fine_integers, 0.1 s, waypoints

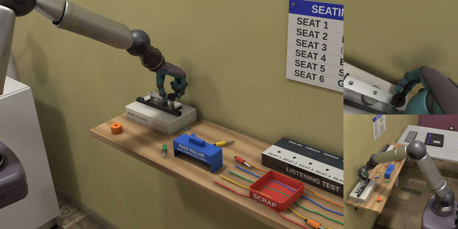R 665 -21 95, -1 1 -100, 100 -5 -1, 30, tips 15 25 125, 24 70 125, 6 69 125, -10 39 65, -21 39 59. Base. Camera -115 -1101 701, 52 72 -45, 79 -61 -8
66512,-2090,9526,-22676,-21544,92,2967,1496,2464,12461,2402,6952,12542,578,6910,12531,-991,3950,6479,-2145,3901,5890,0,0,0

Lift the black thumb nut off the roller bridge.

66593,-2093,9812,-25957,-17569,86,3085,1486,2481,12460,2400,6958,12540,581,6916,12528,-993,4051,6627,-2121,3889,5952,29,28,-1
